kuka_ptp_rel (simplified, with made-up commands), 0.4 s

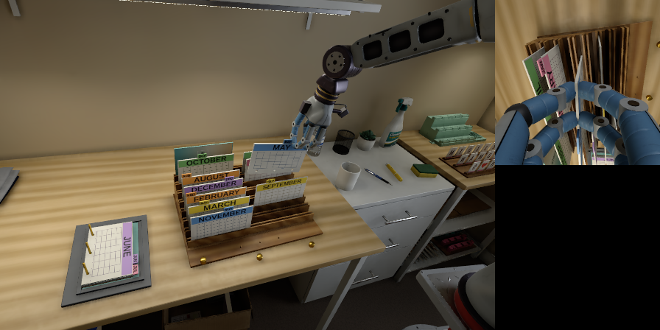R joints 54 20 101 6 47 -154, 642 -455 1043, 18 -11 -98, -9 99 -13, 0, tips 18 -6 146, 18 6 146, -18 6 146, -18 -6 146. Torso joints 387. Base. Camera 950 209 1458, -19 -79 -58, -98 16 10

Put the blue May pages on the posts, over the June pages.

PTP_REL {A1 -2.07, A2 0.34, A3 -5.29, A4 16.87, A5 3.79, A6 10.11}
GRIP(0.6)
